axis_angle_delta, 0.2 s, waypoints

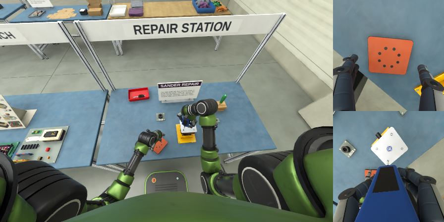R 421 -149 278, -1 -1 -100, -60 -80 1, 35, tips 0 -27 144, 12 25 146, -12 25 146. L 378 44 61, 0 0 -100, 72 -70 0, 126, tips 0 75 146, 12 -74 147, -12 -74 147. Base. Head -4 58. Camera 99 -4 944, 53 -4 -85, -7 -100 0

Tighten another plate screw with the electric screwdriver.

right position: -0.1 0.0 -0.4; rotation: -0.09 0.57 -0.82 0.4; gripper: 2.1; thumb: 0.0 4.2 -2.3; index: 0.0 -3.2 -1.3; middle: 0.0 -3.2 -1.3
left position: 0.0 0.0 0.0; thumb: 0.0 0.0 0.0; index: 0.0 0.0 0.0; middle: 0.0 0.0 0.0
base: 0.0 0.0 0.0
head: -0.1 0.0
